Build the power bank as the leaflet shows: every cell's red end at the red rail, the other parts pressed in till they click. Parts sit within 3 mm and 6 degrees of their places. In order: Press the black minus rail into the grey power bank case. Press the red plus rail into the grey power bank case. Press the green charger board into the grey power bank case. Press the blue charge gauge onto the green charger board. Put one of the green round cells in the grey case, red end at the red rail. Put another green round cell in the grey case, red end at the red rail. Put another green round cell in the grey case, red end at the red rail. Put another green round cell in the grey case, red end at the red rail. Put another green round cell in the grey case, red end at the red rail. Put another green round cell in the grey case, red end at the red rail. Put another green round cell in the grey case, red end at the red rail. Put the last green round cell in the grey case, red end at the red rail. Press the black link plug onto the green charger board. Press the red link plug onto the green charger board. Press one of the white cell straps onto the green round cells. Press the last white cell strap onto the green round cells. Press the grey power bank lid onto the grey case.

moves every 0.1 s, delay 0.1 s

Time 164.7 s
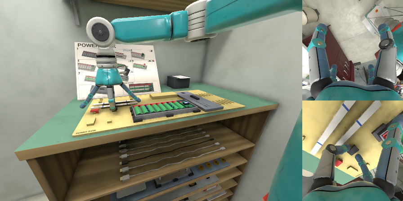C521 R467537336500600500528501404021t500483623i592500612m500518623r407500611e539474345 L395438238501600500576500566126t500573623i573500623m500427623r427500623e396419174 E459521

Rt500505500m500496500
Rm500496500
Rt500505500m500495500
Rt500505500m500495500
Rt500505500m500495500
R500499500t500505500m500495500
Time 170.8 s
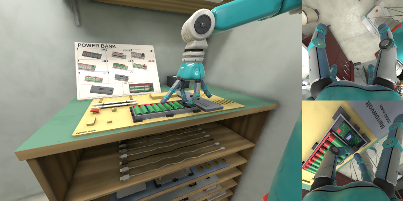C521 R532533336500600501530501404012t500487623i594500611m500513623r408500612e602459331 L395438238501600500576500566126t500573623i573500623m500427623r427500623e396419174 E459521

hold
hold
hold
hold
hold
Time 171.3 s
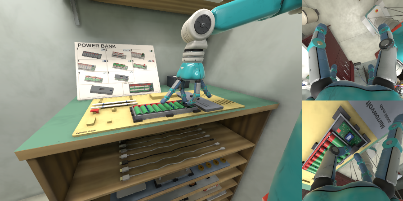C521 R532533336500600501530501404013t500487623i594500611m500513623r408500612e602459331 L395438238501600500576500566126t500573623i573500623m500427623r427500623e396419174 E459521

hold
hold
hold
R497494500
R493489499t500496500m500504500
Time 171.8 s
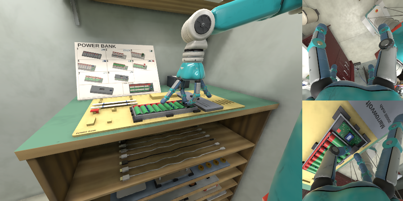C521 R532533336500600501530501404013t500487623i594500611m500513623r408500612e602459331 L395438238501600500576500566126t500573623i573500623m500427623r427500623e396419174 E459521

R483490499t500495500m500505500
R473493498
R464496498
R458498498
R453499497
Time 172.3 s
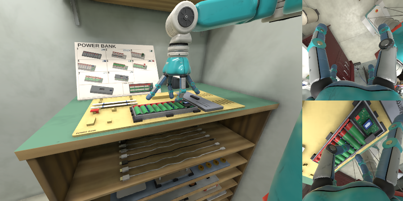C521 R518530336500600500530500404022t500482623i594500611m500517623r408500612e592462337 L395438238501600500576500566126t500573623i573500623m500427623r427500623e396419174 E459521

R449499496501501500500
R446499496e444510514
R445499496
R444498496
R446499497
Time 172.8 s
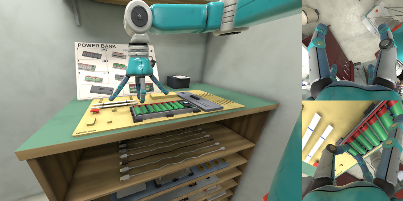C521 R489530334500600501529501404022t500482623i594500611m500518623r408500612e563469347 L395438238501600500576500566126t500573623i573500623m500427623r427500623e396419174 E459521

R448500497
R450500496
R454501496
R460502497
R468502498
